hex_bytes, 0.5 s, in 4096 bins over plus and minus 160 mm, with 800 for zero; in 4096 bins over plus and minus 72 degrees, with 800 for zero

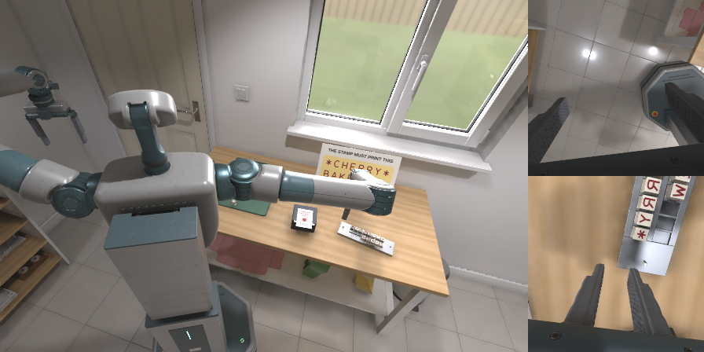R 455 1038 862, 0 100 0, -42 0 -91, 32. L -783 655 894, 0 100 0, 98 0 18, 128. Base. Camera 1112, 3 67 74, 100 -4 0

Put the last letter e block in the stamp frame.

2945CE7FA8077FD79DC08800800800800800800000800800800
